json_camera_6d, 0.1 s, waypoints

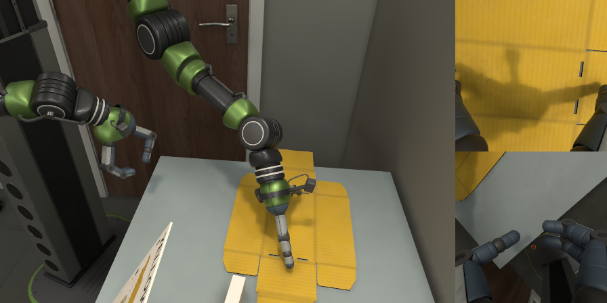R -200 39 839, 39 83 41, -70 55 -45, 29, tips 0 -24 129, 12 23 131, -12 23 131. L 150 174 830, 42 75 52, -18 63 -76, 126, tips 0 103 127, 12 -102 129, -12 -102 129. Base. Camera 1476, -1 -80 -61
{"right": {"position": [-0.200, 0.039, 0.839], "rotation": [0.596, 0.110, -0.796, -0.702, 0.552, -0.449], "gripper": 0.029, "thumb": [0.000, -0.024, 0.129], "index": [0.012, 0.023, 0.131], "middle": [-0.012, 0.023, 0.131]}, "left": {"position": [0.150, 0.174, 0.830], "rotation": [0.890, -0.223, -0.398, -0.182, 0.626, -0.758], "gripper": 0.126, "thumb": [0.000, 0.103, 0.127], "index": [0.012, -0.102, 0.129], "middle": [-0.012, -0.102, 0.129]}, "base": [0.000, 0.000, 0.000]}

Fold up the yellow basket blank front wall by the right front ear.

{"right": {"position": [-0.200, 0.039, 0.839], "rotation": [0.601, 0.104, -0.792, -0.697, 0.552, -0.457], "gripper": 0.029, "thumb": [0.000, -0.024, 0.129], "index": [0.012, 0.023, 0.130], "middle": [-0.012, 0.023, 0.130]}, "left": {"position": [0.151, 0.179, 0.834], "rotation": [0.892, -0.214, -0.398, -0.191, 0.620, -0.761], "gripper": 0.126, "thumb": [0.000, 0.103, 0.127], "index": [0.012, -0.102, 0.128], "middle": [-0.012, -0.102, 0.128]}, "base": [0.000, 0.000, 0.000]}
